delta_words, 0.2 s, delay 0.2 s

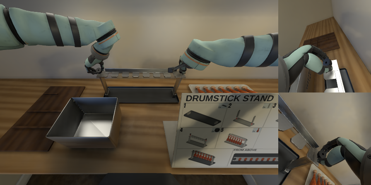R 218 263 399, 27 93 23, 9 -26 96, 20, tips 13 23 104, 20 56 105, 6 55 104. L -203 263 397, 0 91 42, 93 -15 34, 20, tips 14 -22 104, 20 -55 105, 6 -55 105. Base. Head 0 38. Camera 1343, 0 73 68, 100 0 0

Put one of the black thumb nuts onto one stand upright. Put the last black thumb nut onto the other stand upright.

R right 4 down 1 away 3 tipnear 5 tipleft 6 close 15t501511497i499492498m500495498 L down 1 away 6 tipnear 8 close 15t501482494i499509497m500509496 B500500500
